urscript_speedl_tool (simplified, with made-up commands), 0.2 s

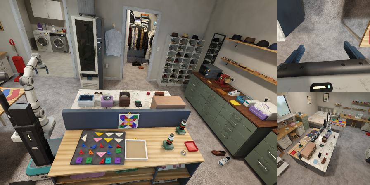R -1141 798 1511, -3 99 14, -97 0 -23, 110. Base. Camera 1255, 7 53 85, 99 -13 0

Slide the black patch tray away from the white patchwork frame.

speedl(in_tool([0.002, 0.000, -0.001, 0.00, 0.00, 0.00]), a=5)
rq_move(0)
set_base([-0.052, -0.002, -0.03])
